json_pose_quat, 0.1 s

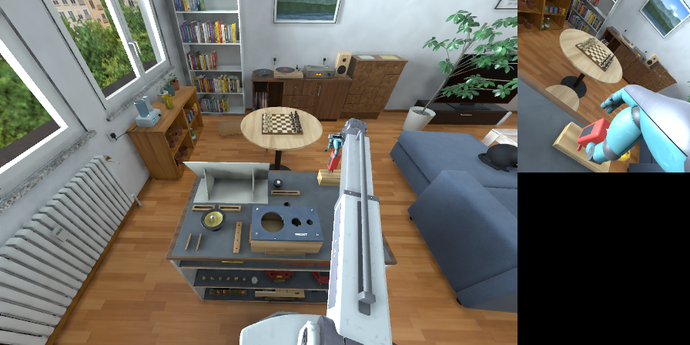R 866 -205 261, -2 -1 -100, 100 -1 -2, 67, tips 15 7 122, 23 89 123, 6 89 123, -9 31 79, -18 33 70. Base. Camera 37 172 879, 73 2 -69, 2 -100 0
{"arm": {"position": [0.866, -0.205, 0.261], "rotation": [0.002, -0.709, -0.705, 0.010], "gripper": 0.067, "thumb": [0.015, 0.007, 0.122], "index": [0.023, 0.089, 0.123], "middle": [0.006, 0.089, 0.123], "ring": [-0.009, 0.031, 0.079], "little": [-0.018, 0.033, 0.070]}, "base": [0.000, 0.000, 0.000]}

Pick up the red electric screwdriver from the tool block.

{"arm": {"position": [0.868, -0.230, 0.273], "rotation": [0.003, -0.709, -0.705, 0.009], "gripper": 0.068, "thumb": [0.015, 0.006, 0.122], "ring": [-0.009, 0.031, 0.078], "little": [-0.018, 0.032, 0.070]}}
